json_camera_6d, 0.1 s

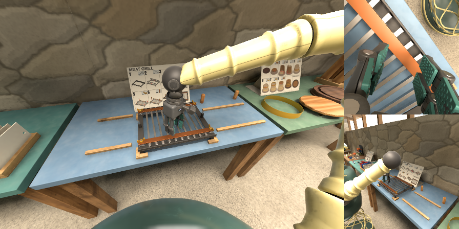R 10 58 534, 1 76 65, -68 48 -56, 50. Base. Head 0 41. Camera 522, 0 -76 -65
{"arm": {"position": [0.010, 0.058, 0.534], "rotation": [0.735, 0.439, -0.516, -0.678, 0.482, -0.555], "gripper": 0.050}, "base": [0.000, 0.000, 0.000], "head": [-0.001, 0.708]}

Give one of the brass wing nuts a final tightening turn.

{"arm": {"position": [-0.034, 0.065, 0.528], "rotation": [0.890, 0.298, -0.346, -0.456, 0.580, -0.675], "gripper": 0.050}, "base": [0.000, 0.000, 0.000], "head": [-0.004, 0.708]}
